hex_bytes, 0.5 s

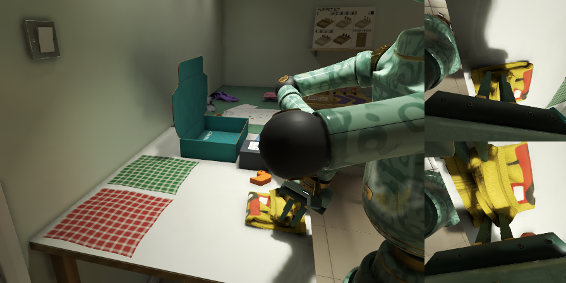R 217 453 726, -34 94 0, -92 -34 22, 18. L 195 450 611, -28 94 19, -83 -34 43, 18. Base. Camera 1266, 0 37 93, 100 0 0

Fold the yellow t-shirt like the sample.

7C77FD660904851830CDC8337F06618DE75F8F1CBD800800800
